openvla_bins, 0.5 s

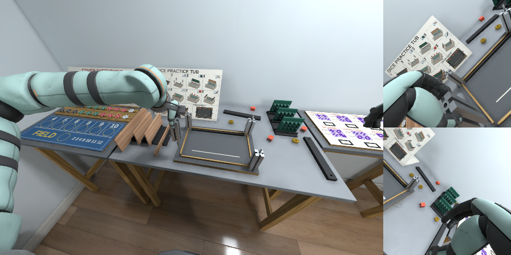R 398 9 263, 3 75 67, 19 -66 73, 40, tips 12 13 104, 20 66 105, 5 66 105. L -61 -18 461, 4 75 66, -20 65 -73, 22, tips 13 -21 104, 20 -56 105, 5 -56 105. Base. Camera 517, -3 -74 -67

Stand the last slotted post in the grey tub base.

128 128 128 128 128 128 127 128 128 128 128 128 128 128 128 128 129 140 139 128 128 128 23 128 128 128 128 128 128 128 128 128 128 128 128
